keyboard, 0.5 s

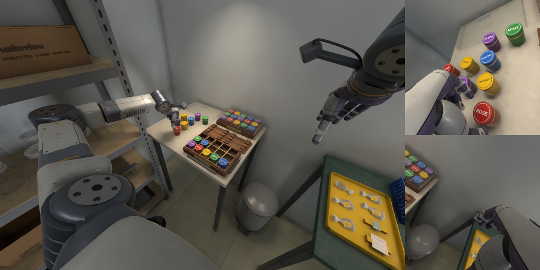R 301 208 275, 0 100 0, 64 0 77, 96, tips 15 -12 123, 21 106 124, 4 106 125, -13 107 122, -28 104 102. L -157 465 646, 0 100 -1, -13 -1 -99, 34, tips 15 -13 124, 15 -80 125, 7 -44 74, -10 -40 66, -21 -39 59. Base. Camera 543, 0 65 76, 100 0 0

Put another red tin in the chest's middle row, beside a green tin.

L> a1 f3 w1
